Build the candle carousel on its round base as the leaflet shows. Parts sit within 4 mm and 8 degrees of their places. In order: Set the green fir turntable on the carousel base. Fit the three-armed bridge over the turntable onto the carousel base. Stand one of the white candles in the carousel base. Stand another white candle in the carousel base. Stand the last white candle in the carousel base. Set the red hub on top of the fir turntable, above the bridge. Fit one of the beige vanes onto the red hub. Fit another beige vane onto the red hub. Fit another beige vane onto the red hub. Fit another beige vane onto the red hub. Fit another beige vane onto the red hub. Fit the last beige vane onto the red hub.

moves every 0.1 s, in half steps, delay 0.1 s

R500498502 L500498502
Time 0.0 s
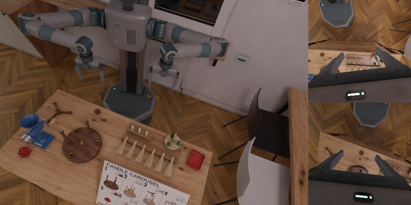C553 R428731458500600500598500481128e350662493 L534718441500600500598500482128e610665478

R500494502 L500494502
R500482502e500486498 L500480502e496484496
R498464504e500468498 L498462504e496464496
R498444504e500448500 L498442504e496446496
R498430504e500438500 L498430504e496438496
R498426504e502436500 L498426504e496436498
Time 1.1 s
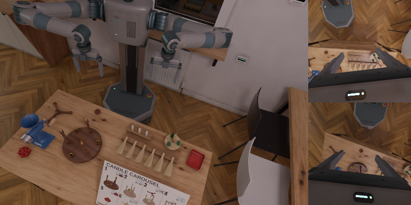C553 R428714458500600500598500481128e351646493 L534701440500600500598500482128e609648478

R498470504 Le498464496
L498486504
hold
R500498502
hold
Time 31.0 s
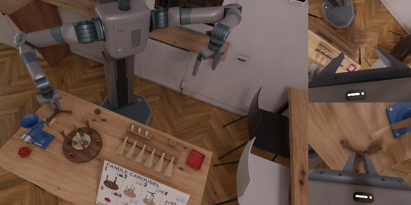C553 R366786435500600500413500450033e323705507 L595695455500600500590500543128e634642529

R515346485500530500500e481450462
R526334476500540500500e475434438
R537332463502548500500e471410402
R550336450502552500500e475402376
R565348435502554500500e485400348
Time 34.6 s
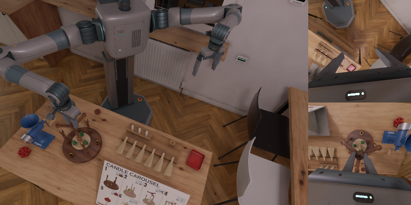C553 R418732377500600499412500547033e344663420 L595695455500600500590500543128e634642529

R502540502
R502526502
R500514504
R500506504
hold
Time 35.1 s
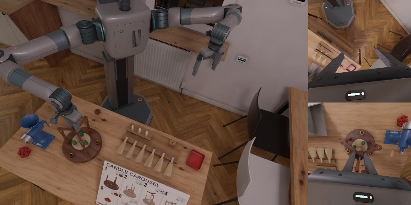C553 R418740377500600499412501547033e344665420 L595695455500600500590500543128e634642529

R500500502
hold
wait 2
R500502502500498500500
R500506502
R500508502
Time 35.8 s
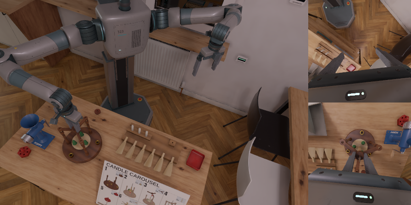C553 R418741377500600499412501547033e344665420 L595695455500600500590500543128e634642529

R500510502
R500510502
R500512502
R500512502
R500512502
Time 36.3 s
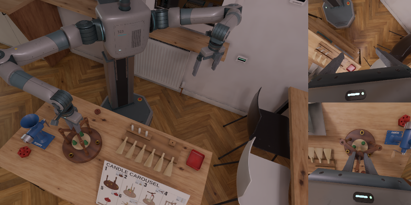C553 R418743377500600499411500546033e344666419 L595695455500600500590500543128e634642529

R500510502
R500510502
R500510502
R500510502
hold
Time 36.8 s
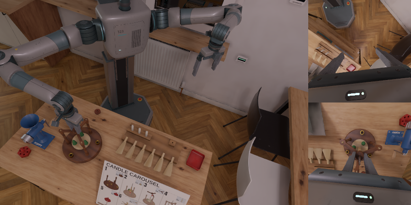C553 R418745377500600499411501546033e344666419 L595695455500600500590500543128e634642529

R500498502
hold
hold
hold
hold
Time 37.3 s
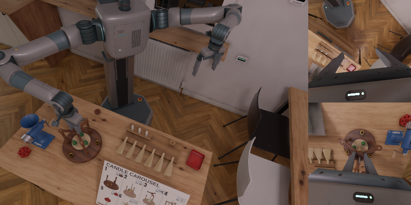C553 R418745377500600500411501546033e344666419 L595695455500600500590500543128e634642529

hold
R500498502500500500517
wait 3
R500496504
R500486504
R500472504
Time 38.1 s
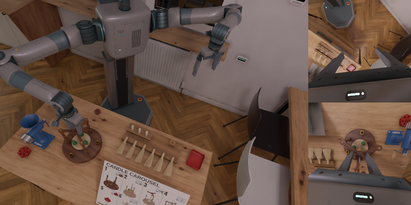C553 R418745377500600500411500546050e344666419 L595695455500600500590500543128e634642529

R500452502
R500432502
R502418502
R502414502
R504416502
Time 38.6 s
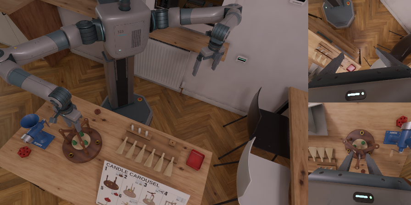C553 R418737377500600499411501546050e344664420 L595695455500600500590500543128e634642529

R508426505
R524438506
R545456511
R579476516e556472450
R609496522
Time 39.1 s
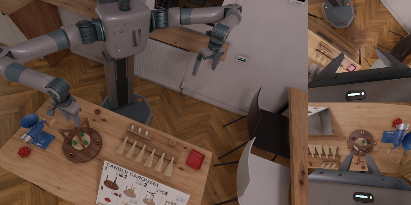C553 R421723378501600499411501546050e346661418 L595695455500600500590500543128e634642529

R636516528
R656532532
R666546534e635492410
R670556535e649498413
R668560534
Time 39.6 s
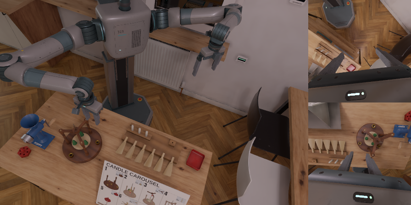C553 R447726382500600500411500546050e364657403 L595695455500600500590500543128e634642529

R668564534
R666566534
R666570532e672534449
R664574532500500498500e671536461
R660578532
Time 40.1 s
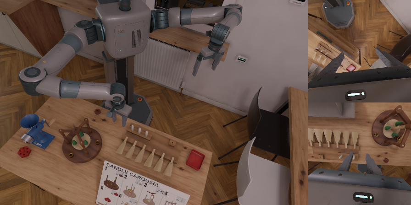C553 R480739388499600500411500546050e396660389 L595695455500600500590500543128e634642529

R652586531
R640588528
R617592523
R589590517
R557584510
